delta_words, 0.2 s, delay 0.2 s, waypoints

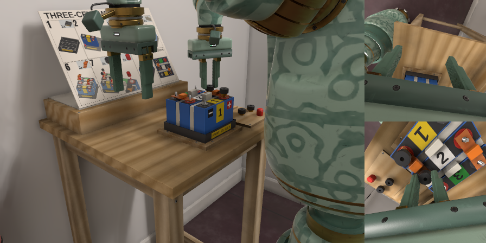R 72 204 810, 1 100 0, -96 1 -28, 22. L -103 153 577, 1 100 -1, -74 1 67, 80. Base. Camera 336, -1 36 93, 100 2 0

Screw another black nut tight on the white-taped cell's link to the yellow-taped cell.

R right 0 cw 4 close 22 L right 0 tipaway 0 B500500500
